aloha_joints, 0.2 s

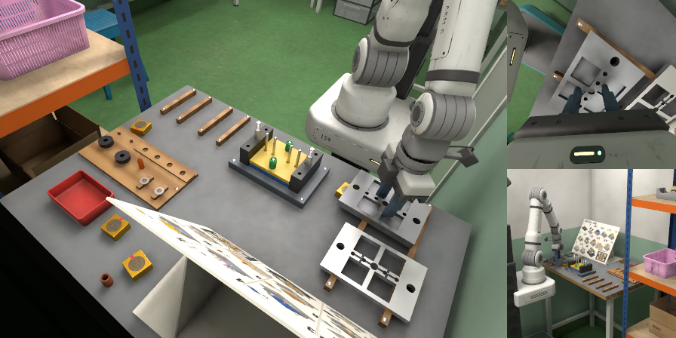R joints -30 11 135 -1 34 83, 362 173 38, 0 -1 -100, 79 61 -1, 38. Torso joints 393. Camera 850 153 545, -57 -36 -74, -58 81 6
[-0.526, 0.191, 2.363, -0.016, 0.597, 1.454, 0.35, 0.393]

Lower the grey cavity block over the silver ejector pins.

[-0.526, 0.173, 2.357, -0.016, 0.620, 1.454, 0.00, 0.393]
